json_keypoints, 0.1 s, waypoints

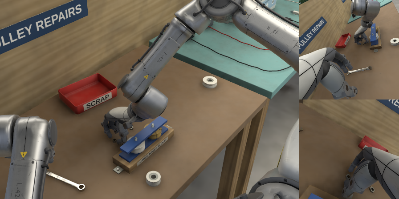R 652 22 8, 6 13 -99, 100 -4 5, 12, tips 16 30 122, 18 71 124, 7 47 80, -11 43 71. L 586 323 181, 0 0 -100, -58 81 0, 47, tips 13 -19 134, 26 -82 135, 6 -82 135, -11 -44 71. Base. Camera 6 628 861, 50 -61 -61, -77 -64 1
{"right": {"points": [645.4, 6.1, 127.1, 636.2, 22.2, 7.4, 668.6, 21.1, 9.2], "thumb": [16.4, 30.5, 122.3], "index": [17.8, 71.1, 123.7], "middle": [6.7, 47.1, 79.6], "ring": [-11.1, 43.3, 71.1]}, "left": {"points": [585.6, 323.6, 300.6, 566.1, 350.9, 180.5, 605.3, 296.0, 180.6], "thumb": [13.3, -18.6, 134.2], "index": [25.5, -82.4, 135.5], "middle": [6.5, -82.0, 135.3], "ring": [-10.8, -43.6, 71.3]}, "base": [0.0, 0.0, 0.000]}

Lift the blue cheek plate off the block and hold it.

{"right": {"points": [645.4, 4.9, 170.8, 636.9, 21.4, 51.2, 668.6, 20.0, 52.9], "thumb": [16.5, 30.4, 122.3], "index": [17.8, 70.8, 123.6], "middle": [6.3, 46.5, 79.2], "ring": [-11.1, 43.3, 70.7]}, "left": {"points": [582.2, 276.7, 291.1, 559.2, 300.8, 171.1, 604.8, 251.8, 171.1], "thumb": [13.6, -19.3, 133.7], "middle": [6.4, -82.2, 135.3], "ring": [-11.5, -43.6, 71.3]}, "base": [0.2, 0.3, 0.000]}
